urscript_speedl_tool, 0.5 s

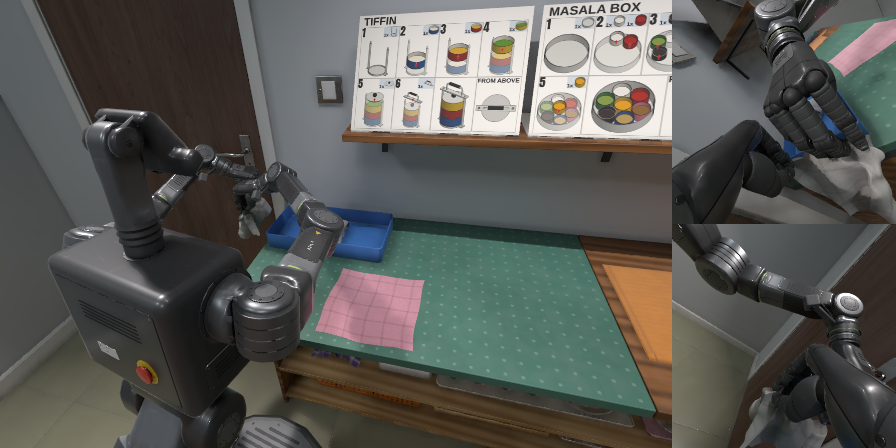R -359 595 1020, -36 92 15, -85 -39 36, 0, tips 16 33 124, 22 46 124, 4 46 125, -12 47 122, -28 49 110. L -320 594 1112, 30 95 9, -95 30 8, 0, tips 15 -36 123, 20 -45 124, 4 -44 124, -13 -47 122, -28 -49 109. Base. Camera 1509, -4 55 83, 100 7 0

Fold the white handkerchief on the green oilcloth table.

speedl(in_tool([-0.001, 0.000, 0.001, 0.00, 0.00, 0.00]), a=5) # right
rq_move(255) # right
set_thumb([0.000, 0.000, 0.000]) # right
set_index([0.000, 0.000, 0.000]) # right
set_middle([0.000, 0.000, 0.000]) # right
set_ring([0.000, 0.000, 0.000]) # right
set_little([0.000, 0.000, 0.000]) # right
speedl(in_tool([-0.001, 0.000, 0.001, 0.00, 0.00, 0.00]), a=5) # left
rq_move(255) # left
set_thumb([0.000, 0.000, 0.000]) # left
set_index([0.000, 0.000, 0.000]) # left
set_middle([0.000, 0.000, 0.000]) # left
set_ring([0.000, 0.000, 0.000]) # left
set_little([0.000, 0.000, 0.000]) # left
set_base([0.000, 0.000, 0.000])
